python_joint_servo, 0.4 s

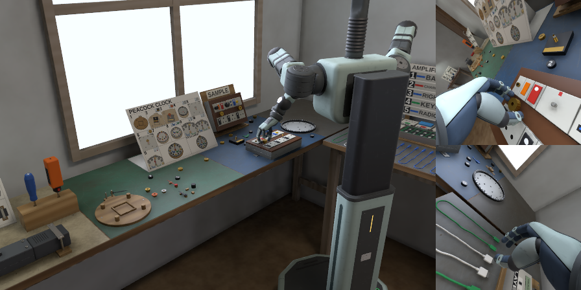R joints 132 41 -29 113 -32 12 -62, 416 -409 115, 1 0 -100, 98 20 1, 25, tips 13 21 104, 20 58 106, 5 58 105, -8 34 56. L joints 101 -9 33 88 69 -18 94, 433 164 66, 0 0 -100, 11 -99 0, 33, tips 13 -16 105, 20 -62 106, 5 -62 105, -8 -34 55. Torso joints 814. Base. Camera -1131 944 800, 87 -30 -40, -33 -94 -2
right.servo_j([2.299, 0.722, -0.515, 1.976, -0.559, 0.213, -1.091])
right.gripper.move(0.025)
right.move_thumb(0.013, 0.021, 0.104)
right.move_index(0.020, 0.058, 0.106)
right.move_middle(0.005, 0.058, 0.105)
right.move_ring(-0.008, 0.034, 0.056)
left.servo_j([1.766, -0.159, 0.574, 1.544, 1.204, -0.322, 1.643])
left.gripper.move(0.033)
left.move_thumb(0.013, -0.016, 0.105)
left.move_index(0.020, -0.062, 0.106)
left.move_middle(0.005, -0.062, 0.105)
left.move_ring(-0.008, -0.034, 0.055)
torso.move(0.814)
base.move(0.000, 0.000, 0.000)

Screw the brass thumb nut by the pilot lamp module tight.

right.servo_j([2.303, 0.722, -0.519, 1.978, -0.560, 0.212, -1.092])
left.servo_j([1.693, -0.139, 0.575, 1.277, 1.270, -0.643, 1.812])
left.gripper.move(0.022)
left.move_thumb(0.013, -0.022, 0.105)
left.move_index(0.020, -0.056, 0.106)
left.move_middle(0.005, -0.057, 0.105)
